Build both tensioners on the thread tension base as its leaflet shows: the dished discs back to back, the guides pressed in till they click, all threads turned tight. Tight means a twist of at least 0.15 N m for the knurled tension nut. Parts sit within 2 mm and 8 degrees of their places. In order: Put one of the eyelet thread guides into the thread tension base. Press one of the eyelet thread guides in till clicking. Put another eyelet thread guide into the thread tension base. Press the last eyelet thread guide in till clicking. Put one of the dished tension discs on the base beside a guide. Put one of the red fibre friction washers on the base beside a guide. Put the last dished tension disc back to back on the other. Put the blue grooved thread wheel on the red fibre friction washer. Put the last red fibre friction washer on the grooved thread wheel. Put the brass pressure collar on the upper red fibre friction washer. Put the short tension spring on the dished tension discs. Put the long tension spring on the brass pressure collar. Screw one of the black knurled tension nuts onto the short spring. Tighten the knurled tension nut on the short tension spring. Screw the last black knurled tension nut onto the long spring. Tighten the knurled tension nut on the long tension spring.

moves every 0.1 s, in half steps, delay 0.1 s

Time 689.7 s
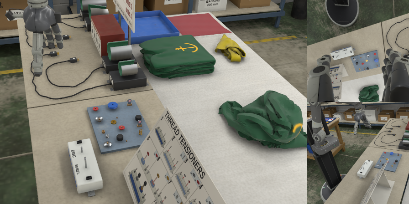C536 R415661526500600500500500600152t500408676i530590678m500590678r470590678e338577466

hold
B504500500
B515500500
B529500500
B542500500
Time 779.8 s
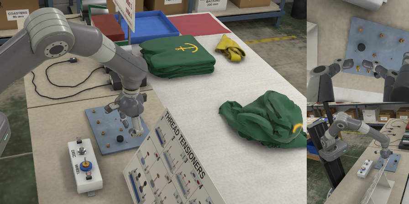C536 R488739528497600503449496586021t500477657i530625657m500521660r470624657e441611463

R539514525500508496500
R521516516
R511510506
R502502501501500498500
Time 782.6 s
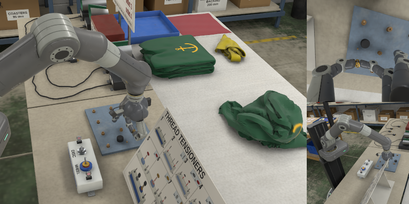C536 R489742525498600503447496585007t500482657i530606671m500513660r470606671e442611462

R441462425501482503500e453444440
R440464426501482503500t500504498i500496502r500495502
R440466426501482503500i500496502r500496502
R439468424499482502500
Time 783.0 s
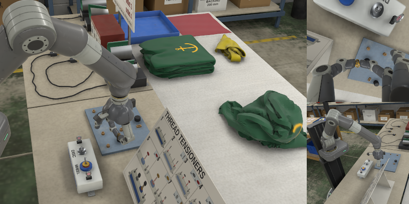C536 R475734509498600504436495577007t500483657i530600674m500513660r470597675e431599449

R439470424499482502500
R438472426501482503500i500498501
R440476426501482503500
R446486432498484504500
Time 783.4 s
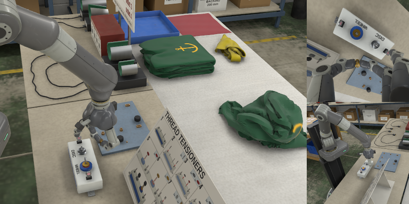C536 R462727492497600504426495567007t500483657i530597676m500513660r470595676e415588439

R456496447498488504500
R472510467
R488520484501498503500
R496516495
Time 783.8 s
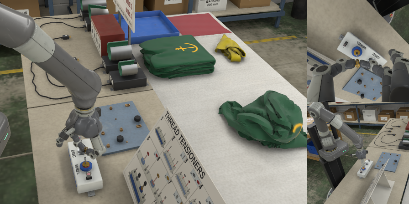C536 R452726480496600504420494560007t500483657i530596676m500513660r470594676e405583435

hold
hold
hold
R503500499498500499500
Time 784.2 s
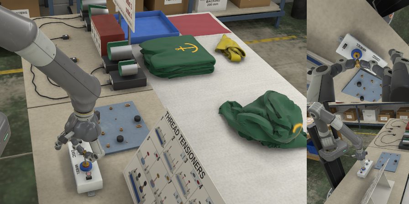C536 R451728480495600504420493559007t500483657i530596676m500513660r470594676e407584434

R502502501
R502506501
R500508500
R500508500
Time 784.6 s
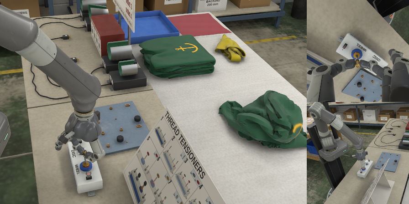C536 R452729480495600503420494559007t500483657i530596676m500513660r470594676e407585435

R500506500501498498500
R500504500
hold
hold
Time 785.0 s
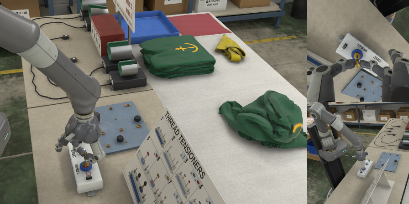C536 R452730480496600503419495559007t500483657i530596676m500513660r470594676e408585435

hold
R500514500
R500528500
R500530500
